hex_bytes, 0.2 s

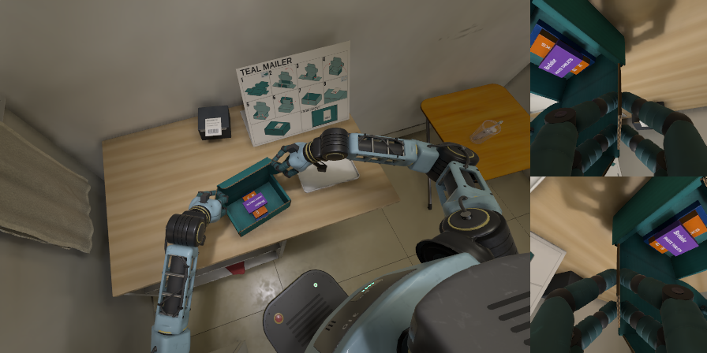R 37 745 399, -61 78 16, -26 0 -97, 0, tips 18 -6 130, 19 6 130, -19 6 130, -19 -6 130. L -155 744 279, 11 78 62, -98 0 18, 0, tips 19 6 130, 19 -5 130, -19 -6 131, -19 6 130. Base. Camera 1701, -1 90 43, 100 1 0

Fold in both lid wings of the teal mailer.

7FB870805A087E9A7EFFF8008008008008008008008008008008008007FB78F8065F07FE597FFF800800800800800800800800800800800800800800800
